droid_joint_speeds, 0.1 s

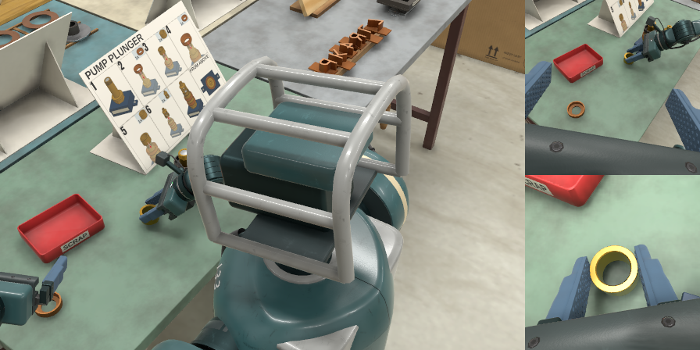R joints 49 58 -70 107 -142 37 37, 546 -209 39, 69 34 -65, 43 -90 -1, 42. L joints 40 53 4 132 -81 79 -8, 388 181 374, 49 -77 -41, -87 -48 -15, 110. Torso joints 415. Base. Camera -194 427 1027, 40 -61 -69, -84 -54 -1

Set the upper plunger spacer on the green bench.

[-0.08, -0.03, 0.00, -0.05, -0.09, -0.06, 0.03, 0.45, 0.01, 0.00, -0.01, 0.00, 0.00, 0.00, 0.01, 0.00, 0.000, 0.000, 0.000, 0.00]
